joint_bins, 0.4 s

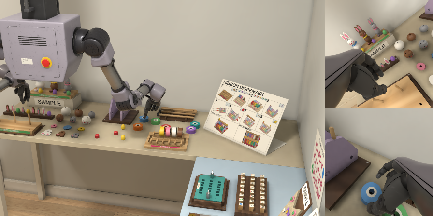R joints 17 15 72 42 -58 -12, 556 -301 847, -6 35 -93, 99 11 -2, 42, tips 15 7 124, 24 85 126, 5 44 74, -11 40 66, -27 37 59. L joints -33 25 138 9 -67 20, 313 323 975, 0 0 -100, -100 0 0, 20, tips 15 -30 125, 22 -65 126, 5 -64 125, -11 -40 67, -27 -37 59. Torso joints 577. Base. Camera -1583 -865 1849, 90 19 -40, 21 -98 0

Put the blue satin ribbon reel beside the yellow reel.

131 126 114 131 136 119 112 128 128 128 128 128 128 128 128 128 128 128 128 128 128 128 128 128 128 128 128 128 54 128 128 128 128 128 128 128 128 128 128 128 128 128 128 128 128 128 128 128
